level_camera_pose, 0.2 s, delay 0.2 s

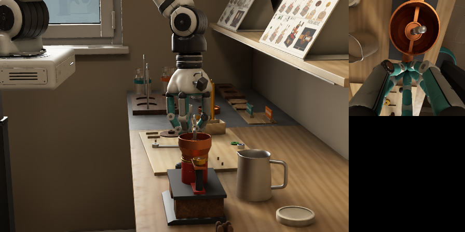R 35 332 1270, 1 99 -12, -77 8 64, 8, tips 0 -12 147, 12 -4 147, 8 9 147, -6 10 146, -12 -4 147. Base. Camera 488, 0 22 97, 100 1 0
R509583568501599488423508564008t500500500i500500500m500500500r500500500l500500500 B500500500

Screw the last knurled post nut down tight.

R509584567501599488487512598008i499500499m499500500r499500500l500501500
